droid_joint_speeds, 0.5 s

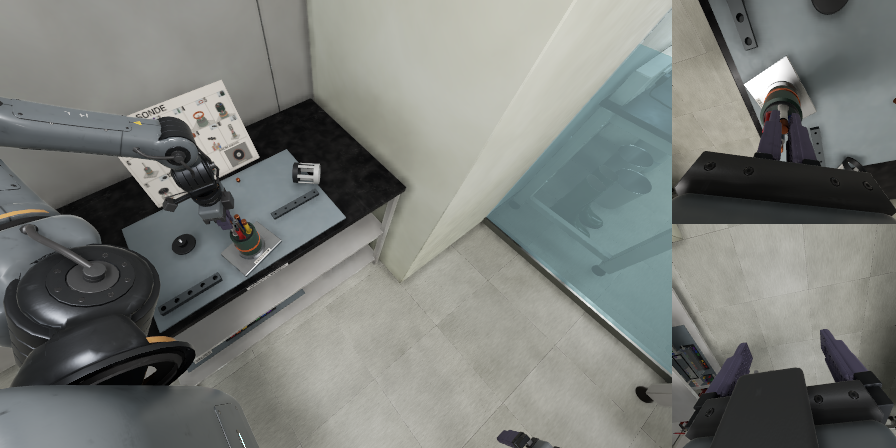R joints 4 1 7 96 1 -100 -8, 455 -300 837, 0 0 -100, 0 -100 0, 94. L joints 52 115 -88 123 -54 -4 71, 178 553 966, 0 0 -100, 43 90 0, 13. Torso joints 506. Base. Head 55 59. Camera 199 55 1623, 29 42 -86, 82 -58 0

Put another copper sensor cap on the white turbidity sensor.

[0.00, 0.00, 0.00, 0.00, 0.00, 0.00, 0.00, 0.00, -0.01, -0.03, -0.04, -0.02, 0.04, -0.02, 0.00, 1.00, -0.001, 0.000, 0.000, 0.000, 0.00, 0.00]
